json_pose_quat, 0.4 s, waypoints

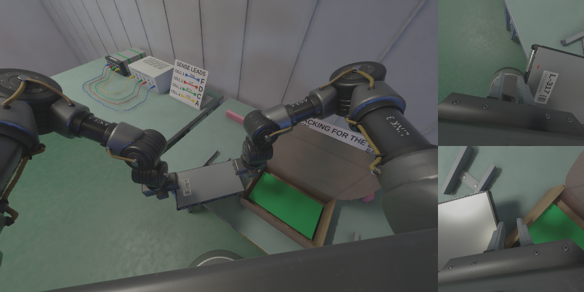R 448 -158 102, 19 2 -98, 13 -99 0, 26. L 406 149 102, 16 3 -99, 14 -99 0, 26. Camera 127 -10 700, 62 -8 -78, -13 -99 0
{"right": {"position": [0.448, -0.158, 0.102], "rotation": [0.005, -0.993, -0.065, -0.095], "gripper": 0.026}, "left": {"position": [0.406, 0.149, 0.102], "rotation": [0.008, -0.994, -0.069, -0.080], "gripper": 0.026}}

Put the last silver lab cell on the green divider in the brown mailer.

{"right": {"position": [0.404, -0.142, 0.105], "rotation": [0.021, -0.996, -0.001, -0.089], "gripper": 0.032}, "left": {"position": [0.404, 0.141, 0.105], "rotation": [-0.021, -0.996, -0.007, -0.089], "gripper": 0.032}}
